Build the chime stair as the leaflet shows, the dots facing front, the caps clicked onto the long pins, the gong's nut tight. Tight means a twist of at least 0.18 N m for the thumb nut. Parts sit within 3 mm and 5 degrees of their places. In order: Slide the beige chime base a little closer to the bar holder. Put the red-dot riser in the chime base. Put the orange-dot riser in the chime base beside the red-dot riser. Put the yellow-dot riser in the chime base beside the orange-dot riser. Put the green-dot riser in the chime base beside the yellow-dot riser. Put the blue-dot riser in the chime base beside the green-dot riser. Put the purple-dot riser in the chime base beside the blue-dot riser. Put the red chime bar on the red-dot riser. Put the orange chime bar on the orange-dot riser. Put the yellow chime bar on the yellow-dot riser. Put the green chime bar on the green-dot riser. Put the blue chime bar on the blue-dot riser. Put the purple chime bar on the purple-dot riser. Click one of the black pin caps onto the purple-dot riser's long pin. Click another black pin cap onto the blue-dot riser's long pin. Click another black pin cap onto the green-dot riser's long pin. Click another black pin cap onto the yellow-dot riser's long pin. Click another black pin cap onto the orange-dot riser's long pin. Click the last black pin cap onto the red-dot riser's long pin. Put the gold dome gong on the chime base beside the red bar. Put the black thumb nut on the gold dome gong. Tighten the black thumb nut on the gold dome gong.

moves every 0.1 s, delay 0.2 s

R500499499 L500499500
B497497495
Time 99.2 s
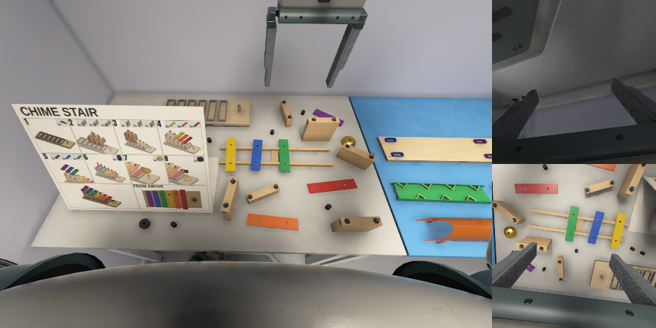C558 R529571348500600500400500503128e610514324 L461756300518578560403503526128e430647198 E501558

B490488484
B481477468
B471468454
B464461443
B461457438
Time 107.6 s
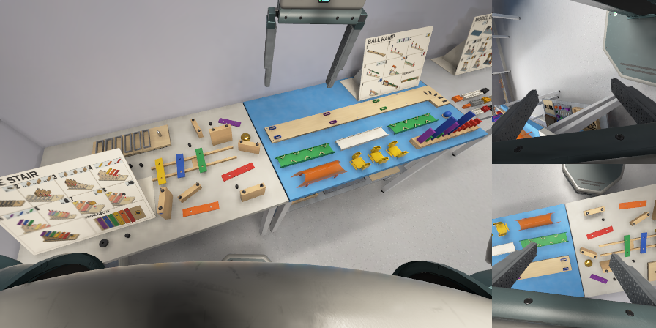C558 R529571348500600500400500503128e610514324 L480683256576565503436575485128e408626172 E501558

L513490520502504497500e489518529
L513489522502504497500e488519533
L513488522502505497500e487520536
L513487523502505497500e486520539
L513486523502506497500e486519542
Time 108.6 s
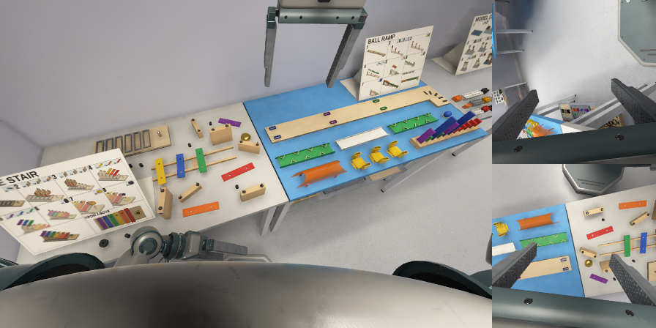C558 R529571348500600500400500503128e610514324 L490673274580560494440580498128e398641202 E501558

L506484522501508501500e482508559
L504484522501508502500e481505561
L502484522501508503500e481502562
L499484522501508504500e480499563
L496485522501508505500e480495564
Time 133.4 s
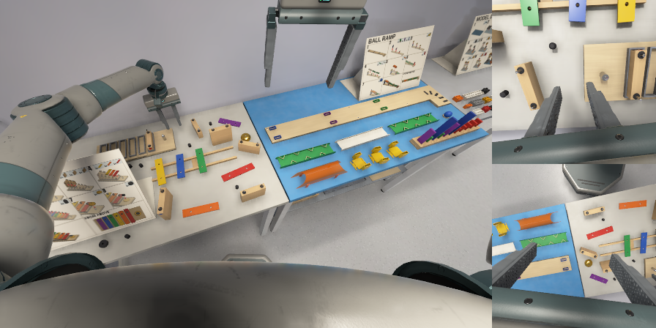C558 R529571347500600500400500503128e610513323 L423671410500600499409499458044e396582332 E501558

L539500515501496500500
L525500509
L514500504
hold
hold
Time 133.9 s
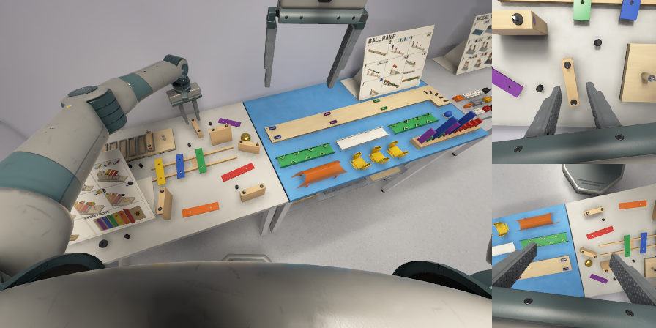C558 R529571347500600500400500503128e610513323 L439672416500600499412499453044e412583338 E501558

hold
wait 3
L499499498
L499499497
hold
hold
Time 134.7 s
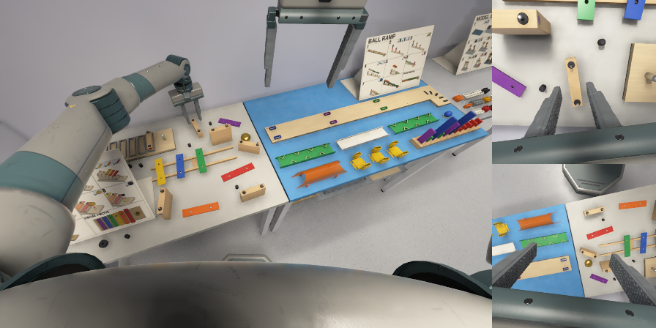C558 R529571347500600500400500503128e610513323 L439672416500600500412499453044e413583338 E501558

hold
L500506498
L500515498500499500500
L500523498
L500526499
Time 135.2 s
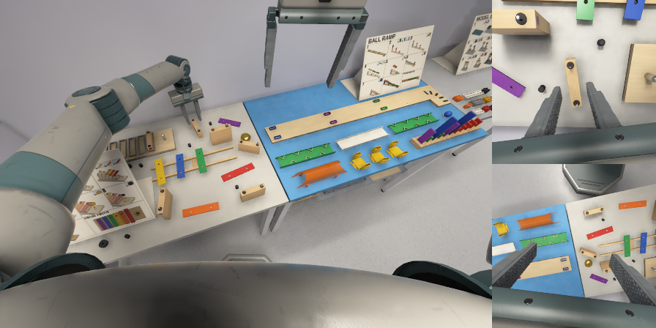C558 R529571347500600500400500503128e610513323 L439674416500600499412499453044e414584338 E501558

L500521499
L501515498501500500500
L500507498
hold
hold
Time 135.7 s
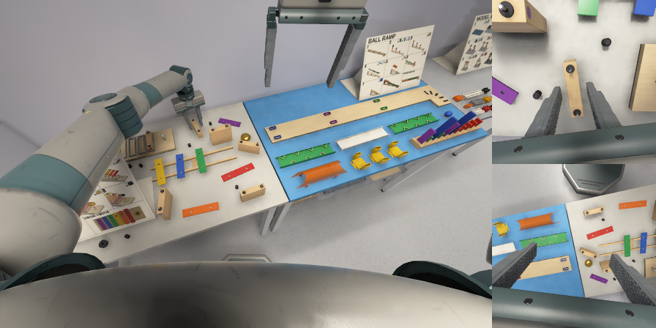C558 R529571347500600500400500503128e610513323 L439682416500600500412500452044e419588337 E501558

L500499498500500500460
L500499498500500500460
L500498498500500500460
L500498497500500500490
L500498497500500500490
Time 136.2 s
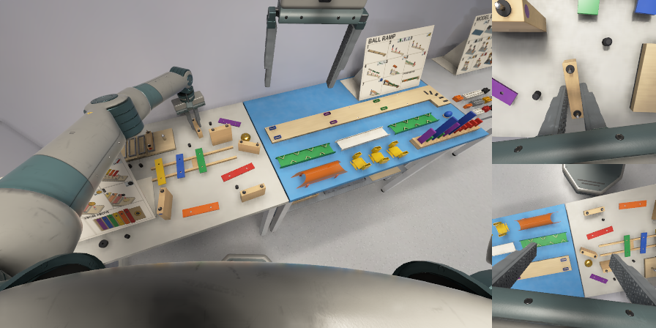C558 R529571347500600500400500503128e610513323 L439683416500600500412500453021e419588337 E501558

L500498497500500500490
hold
L500498498
hold
hold
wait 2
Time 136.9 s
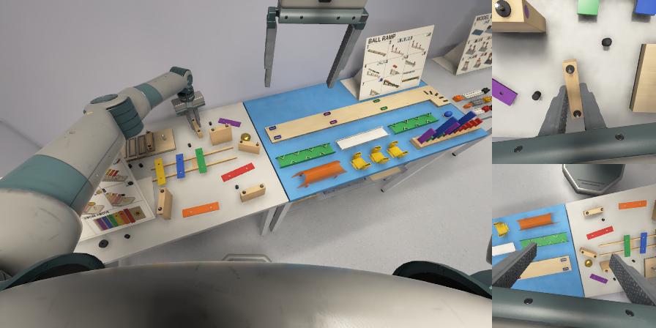C558 R529571347500600500400500503128e610513323 L439683416500600500412500453021e419588337 E501558

hold
hold
hold
hold
L500497497
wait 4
L500484498
L498468497500503500500
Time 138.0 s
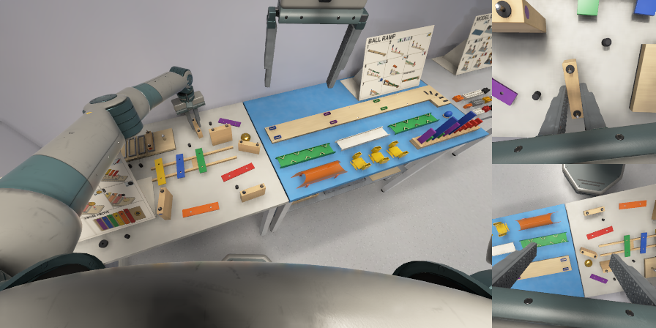C558 R529571347500600500400500503128e610513323 L439683416500600500412500453021e419588337 E501558

L493452495501511500500
L486446492500521499500e462473498
L477453488500534500500e460476495
L471464486499544500500e463479492
L467479484499551500500e466488489
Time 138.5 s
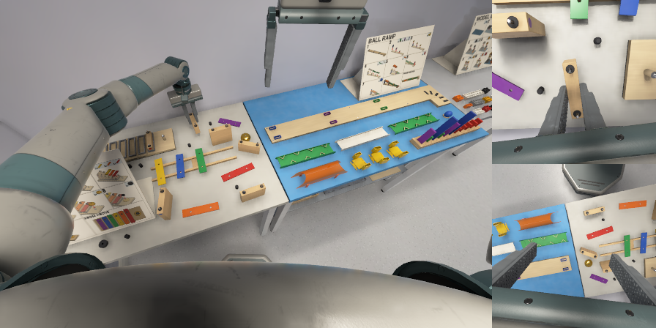C558 R529571347500600500400500503128e610513323 L436669415500600501406500465021e405580336 E501558

L465489484499554500500e469491488
L464495484500555500500
L464497484500556500500
L464497484500556500500
L464498483500556500500
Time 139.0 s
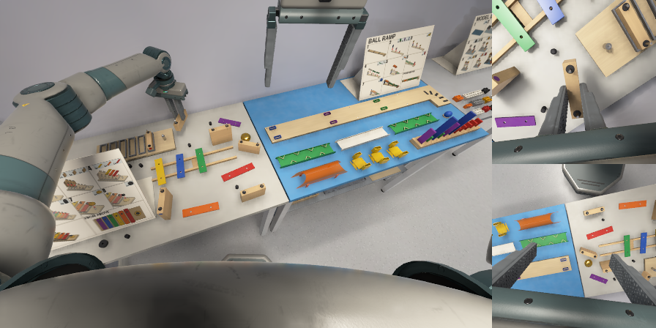C558 R529571347500600500400500503128e610513323 L423662410500600501406500534021e390576331 E501558

L465498484500556501500
L464498484500556501500e477494486
L465498484500556501500e478494486
L464498484500556500500e478493486
L465498484500556500500
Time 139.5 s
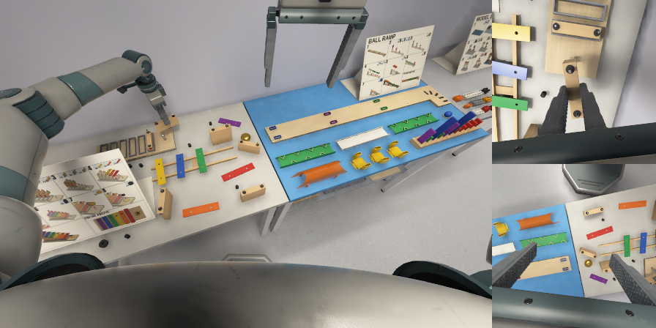C558 R529571347500600500400500503128e610513323 L409662404500600501457499590021e379574324 E501558

L465498484500556500500
L465498484500556500500
L465498484500556500500
L465499484500556500500
L465501484500556500500e485496486
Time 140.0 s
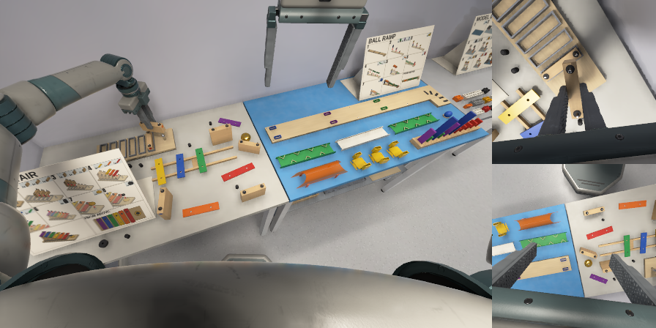C558 R529571347500600500400500503128e610513323 L394661398500600501532499595021e370573318 E501558

L467508484500554500500
L469516486500549500500
L475524488500539501500
L483528492501527501500
L492525495501516500500
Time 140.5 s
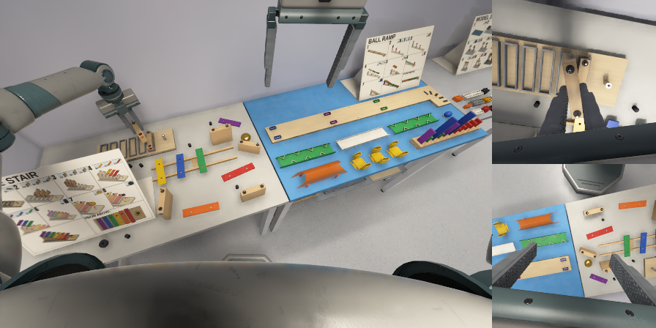C558 R529571347500600500400500503128e610513323 L381665393501600500587499549021e364573312 E501558

L497518497
L500509498
hold
hold
hold
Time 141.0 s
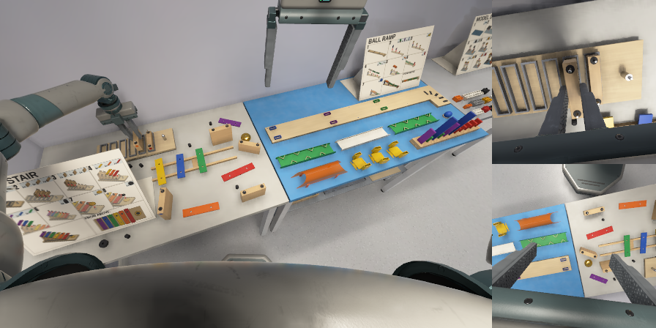C558 R529571347500600500400500503128e611513323 L377674391501600500595499531021e365577311 E501558

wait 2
L501498500
L502498501
hold
L501498500500501501500
L501498499
hold
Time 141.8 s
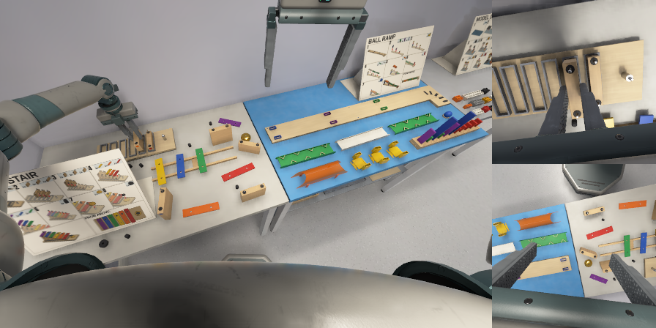C558 R529571347500600500400500503128e610513323 L378674392501600500595499531021e365577312 E501558

L501498499500500500500
hold
L501499499
L502501498
L502503497500499500500
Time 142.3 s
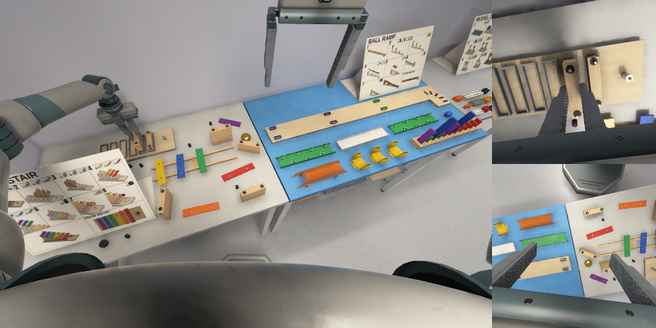C558 R529571347500600500400500503128e610513323 L377674392501600500595499531021e365577312 E501558

L501504498
L501505498
L501505499
L501506499
L501506499
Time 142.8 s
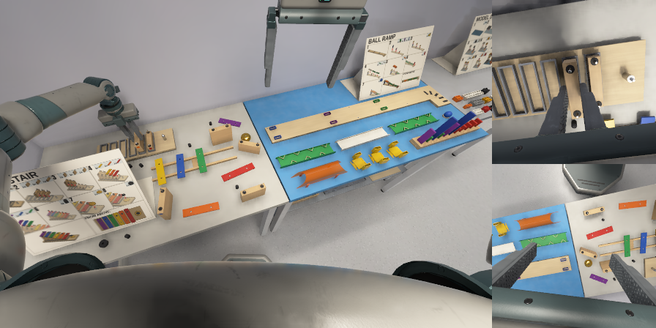C558 R529571347500600500400500503128e610513323 L378676392501600500595499531021e366578312 E501558

L501506498
L501504498
L501502499
L501500499
hold
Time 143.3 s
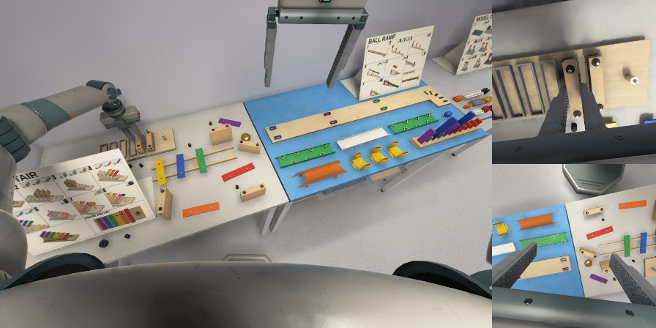C558 R529571347500600500400500503128e610513323 L378679392501600500595499531021e367580312 E501558

hold
L501499499500500500515
L501499499500500500509
hold
hold
L501495499
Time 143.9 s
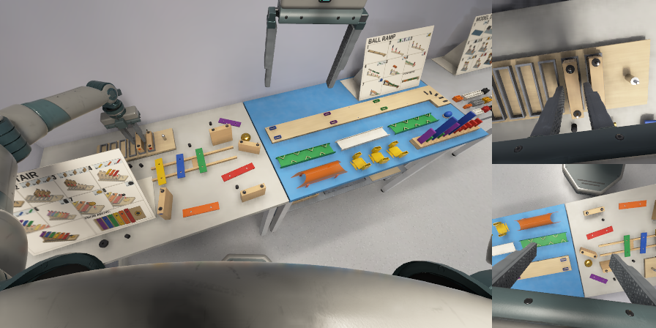C558 R529571347500600500400500503128e610513323 L378679392501600500595500531030e367580312 E501558

L501483498
L504469498e493483500
L515455498500497500500
L530450497500494500500
L549455497500489500500
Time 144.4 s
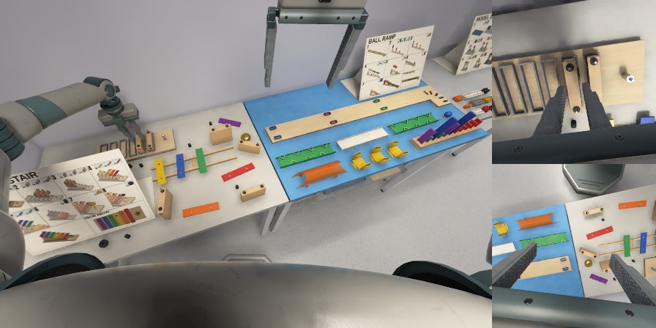C558 R529571347500600500400500503128e611513323 L379672392500600500595499532030e364575312 E501558

L565465496500485500514
L576478496500483500500
L581487495499481500500e524500523
L583493496499481500500e530502527
L584495495499481500500
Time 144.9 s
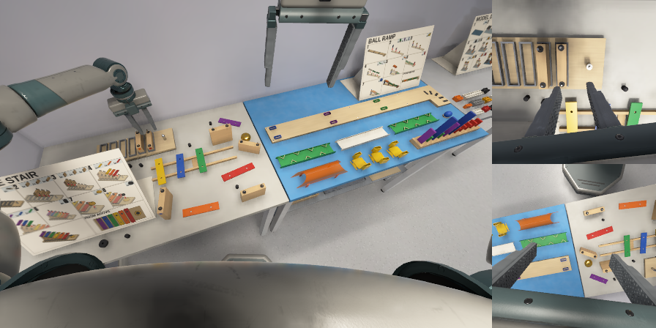C558 R529571347500600500400500503128e610513323 L403659391500600501587499550044e366571315 E501558

L584496495500481500500
L584496495500481499500
L584496495500481499500
L584497495500481499500e549507530
L584497495500481500500
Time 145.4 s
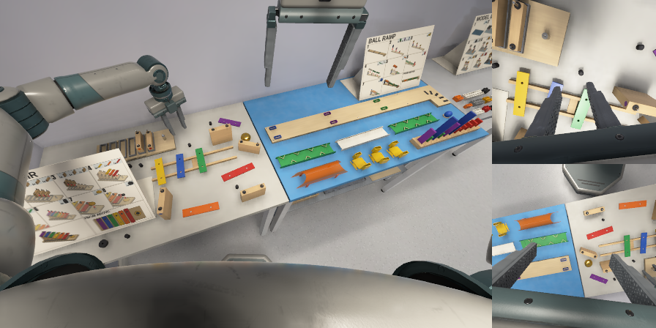C558 R529571347500600500400500503128e610513323 L436657389500600500571500571044e380573326 E501558

L584497496500481500500
L584497496500481500500
L583497496500481500500
L583498495500481500500
L582502495500481500500
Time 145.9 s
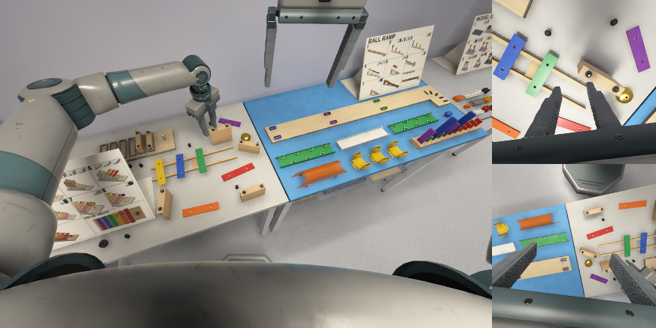C558 R529571347500600500400500503128e610513323 L469657387500600500550500587044e402576336 E501558

L578509495501482500500e568511513
L570517496501484500500e565513508
L553524496501488500500e553515503
L536528497501492499500e538517499
L519524498501495499500
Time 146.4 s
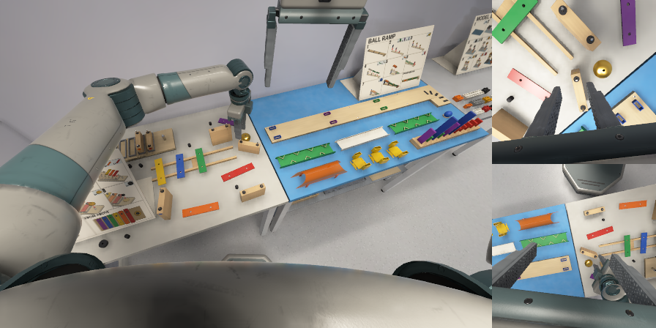C558 R529571347500600500400500503128e610513323 L499662386499600500528500596044e427581341 E501558

L508516499
L502508499
hold
hold
hold
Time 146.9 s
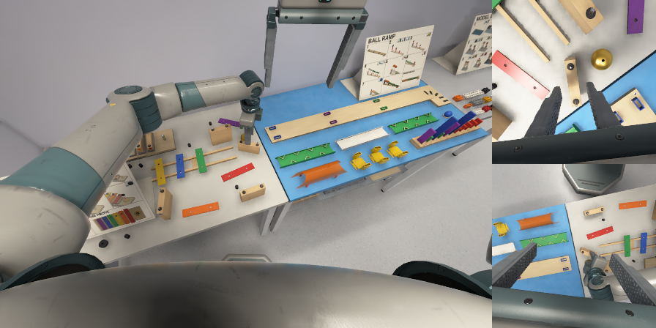C558 R529571347500600500400500503128e610513323 L504668386500600501524499597044e433585340 E501558

hold
L499499499
hold
L497499499
hold
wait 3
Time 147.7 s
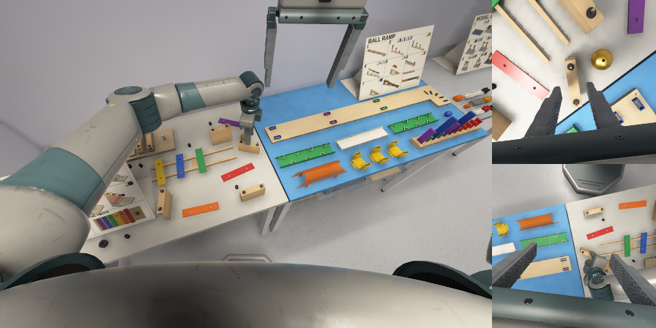C558 R529571347500600500400500503128e610513323 L503669386500600501524499597044e432585340 E501558

L500507498499500500500
L500516498
L500524498
L500526499
L500522499
L499515499
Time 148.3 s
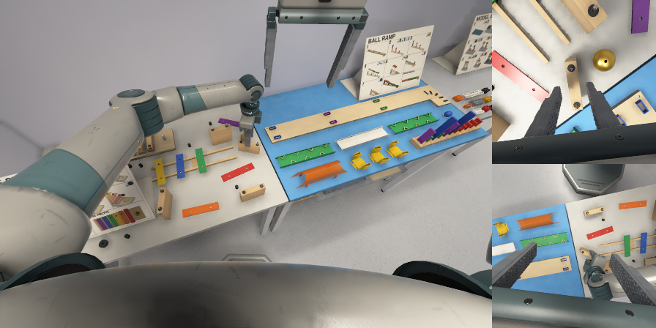C558 R529571347500600500400500503128e610513323 L503674385500600500524500597044e434588339 E501558

L499508499
hold
hold
L500499499500500500460
L499499499500500500460
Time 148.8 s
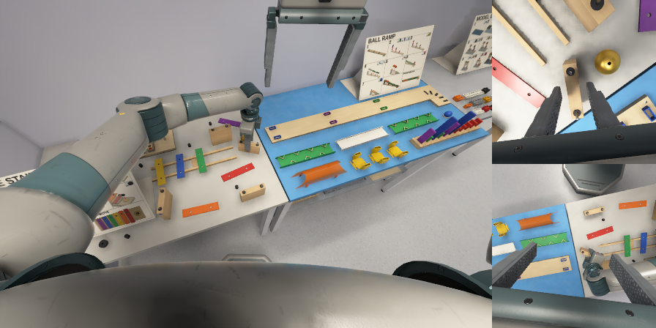C558 R529571347500600500400500503128e610513323 L503679385500600500524500597044e435591338 E501558

L499499499500500500477
hold
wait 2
L495487497500498500500
L488475496500495500500
L472466492500488500500
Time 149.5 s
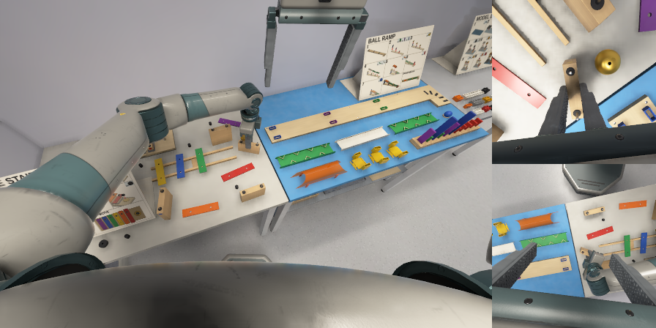C558 R529571347500600500400500503128e610513323 L503679385500600500523500597021e435591338 E501558

L455465487500481500500e448485499
L440470484500474500500e437487494
L431477483499470500500
L427482484499468500500
L425486486499467500500
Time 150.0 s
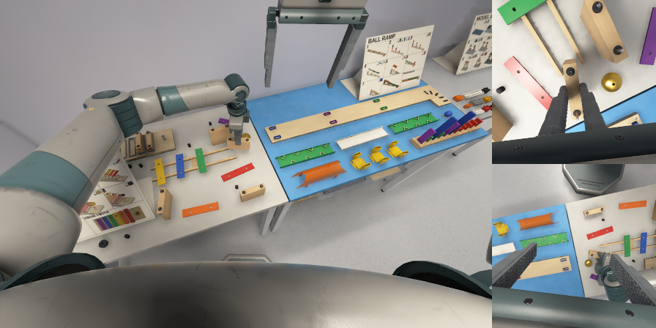C558 R529571347500600500400500503128e610513323 L486667381500600501498499600021e414585337 E501558

L425487487499467501500
L425488489499467501500
L425487491500467501500e444491473
L425487493500467500500e447489472
L425487495500467500500
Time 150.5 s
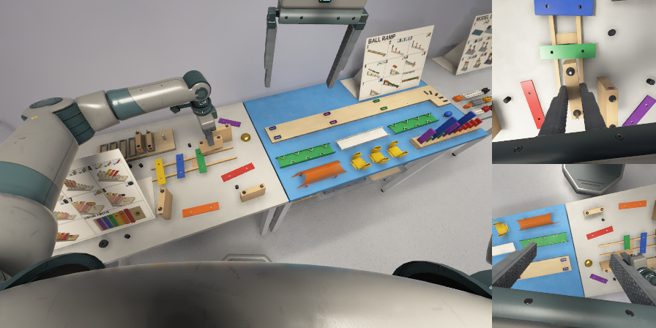C558 R529571347500600500400500503128e610513323 L457662377500600500454500589021e388584327 E501558

L425487497500466500500
L425488499500466500500
L426487501500467501500
L426488503500467501500
L426487505500467501500e472487476
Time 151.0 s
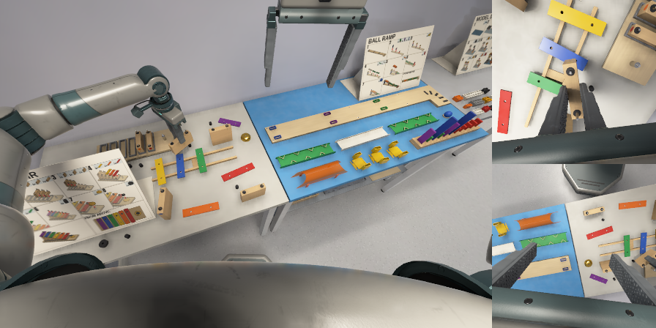C558 R529571347500600500400500503128e610513323 L427657377500600500419500558021e369579315 E501558

L426487507500467500500e475486478
L426487510500467500500
L426487511500467501500
L427489513500467501500
L428496515501467501500
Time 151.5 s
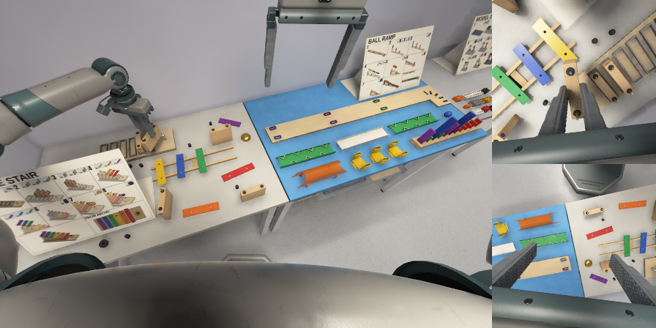C558 R529571347500600500400500503128e610513323 L397653381500600499401500516021e359574306 E501558

L430505515501469501500
L441522514501473501500
L453536512501479501500
L471543508501486501500e514517511
L485542504
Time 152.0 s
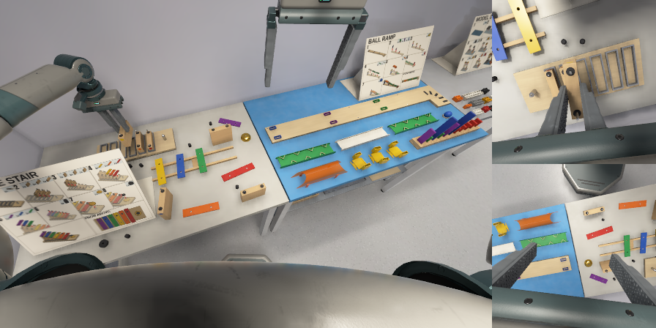C558 R529571347500600500400500503128e611513323 L371657387500600499403500475021e358575304 E501558

L495532501
L500522499
hold
hold
L501500499
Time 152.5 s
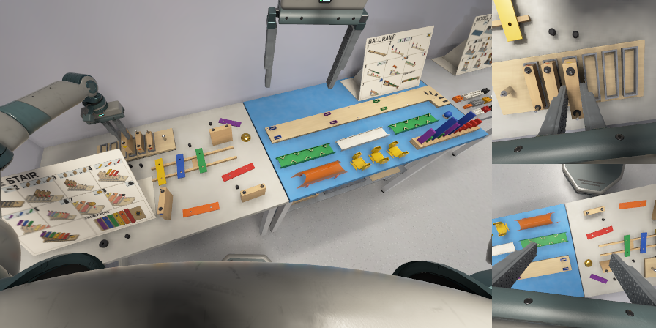C558 R529571347500600500400500503128e611513323 L367670388500600500405500469021e361580306 E501558

hold
L501499499
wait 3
L502498499
L503497499
hold
hold
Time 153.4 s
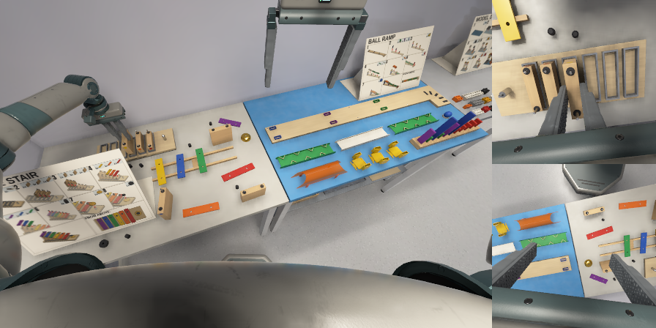C558 R529571347500600500400500503128e611513323 L367671388500600500405500469021e361581306 E501558

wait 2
L501499499
L502501500
L502503500
L502505500
L501506499
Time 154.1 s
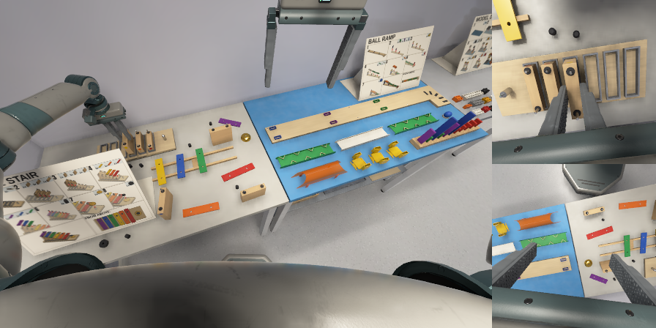C558 R529571347500600500400500503128e611513323 L368671389500600500405500469021e361581306 E501558

L501506499
L501506498
L501505498
L501504498
L501502499
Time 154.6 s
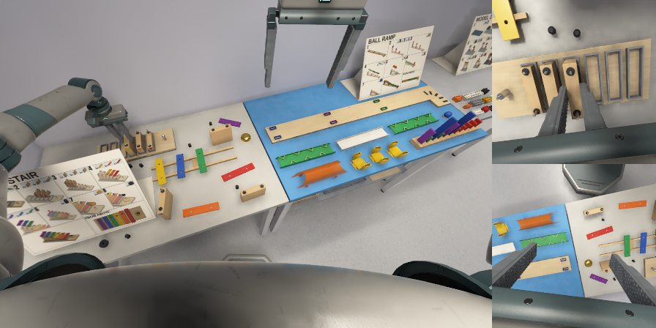C558 R529571347500600500400500503128e611513323 L368675388500600500405500469021e362582306 E501558

hold
hold
hold
L501499499500500500514
L501499499500500500509
hold
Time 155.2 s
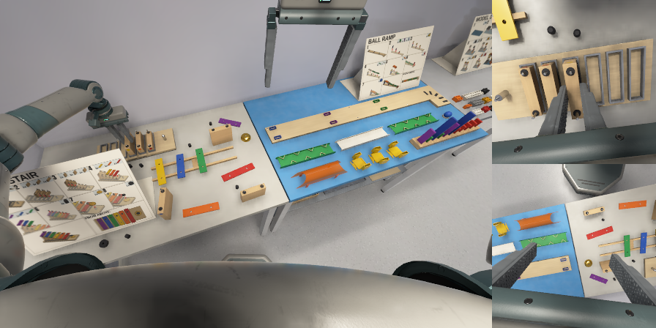C558 R529571347500600500400500503128e611513323 L368675389500600500405500469021e363583307 E501558

hold
L501491498
L502479498
L509469495500502500500
L522465490500506500500
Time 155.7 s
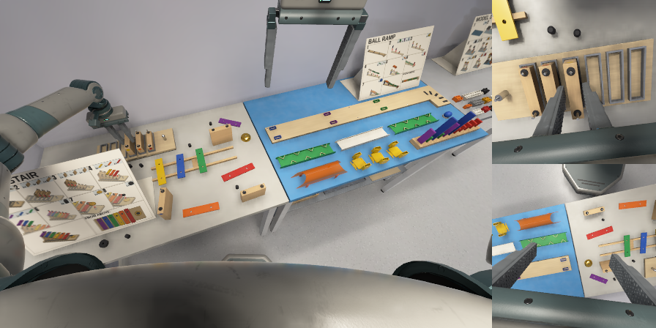C558 R529571347500600500400500503128e611513323 L368675388500600500405500469030e362582306 E501558

L539469483500512500500
L554475476500517500500e490489493
L565483471499520500514
L571490468499522500500
L574495467499523500500
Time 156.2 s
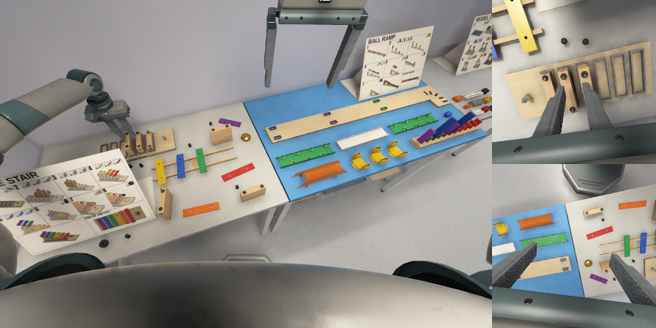C558 R529571347500600500400500503128e611513323 L380663383499600501402499482030e357577302 E501558

L575497467499523499500
L575498467499523499500
L575498467499523499500
L574498467500524500500e518508518
L574498468500524500500
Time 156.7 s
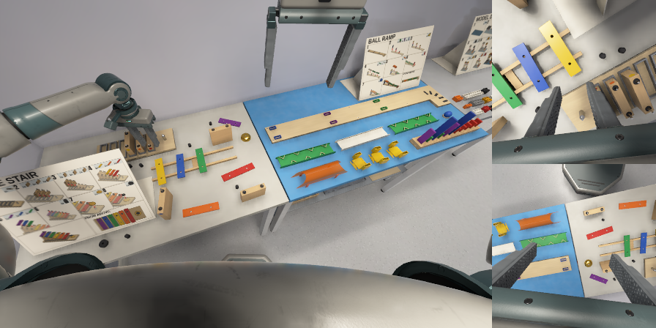C558 R529571347500600500400500503128e610513323 L409661371499600500401499513044e359579304 E501558

L574498468500523499500
L574498467499523499500
L573498467499523499500
L573498468499523500500
L573498468500523500500e543513531
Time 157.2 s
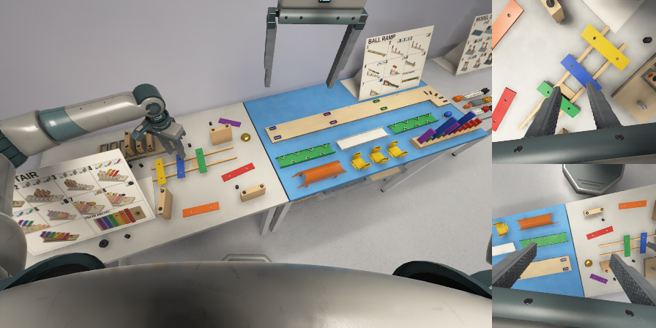C558 R529571347500600500400500503128e610513323 L438661358499600501410499544044e369584313 E501558

L574498468500523500500e548513532
L573498468500523500500e552511532
L573498467499523500500
L573498467500523500500
L573498468500523499500
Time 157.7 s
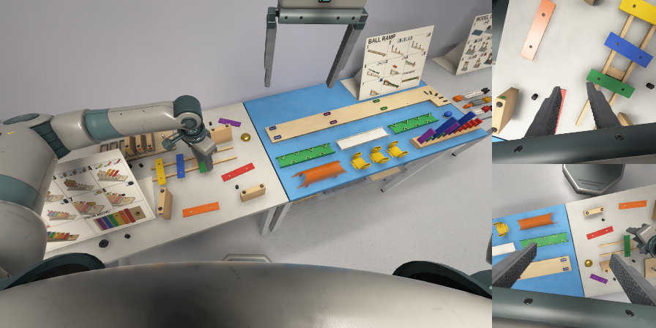C558 R529571347500600500400500503128e610513323 L467661346499600501429499570044e388589325 E501558

L571500468500523499500
L569502469500522499500
L560505473500519500500
L548508478500515500500
L534510484500511500500
